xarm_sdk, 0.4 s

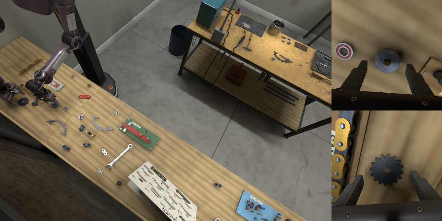R 537 -85 848, 0 0 -100, 99 14 0, 80. L 483 129 846, -1 0 -100, 13 -99 0, 66. Base. Camera 791 942 1967, -43 -3 -90, -30 95 11
right.set_servo_cartesian([536.9, -84.7, 847.8, -179.7, 0.1, 98.0])
right.set_gripper_position(622)
left.set_servo_cartesian([483.5, 129.4, 846.5, 179.9, 0.4, 7.6])
left.set_gripper_position(509)
base.move(0.0, 0.0, 0.0)

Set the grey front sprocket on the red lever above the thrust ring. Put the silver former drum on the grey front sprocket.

right.set_servo_cartesian([535.9, -84.7, 841.9, -180.2, 0.2, 98.4])
left.set_servo_cartesian([482.4, 129.1, 847.3, 179.9, 0.2, 7.6])
base.move(-0.1, 0.2, 0.0)
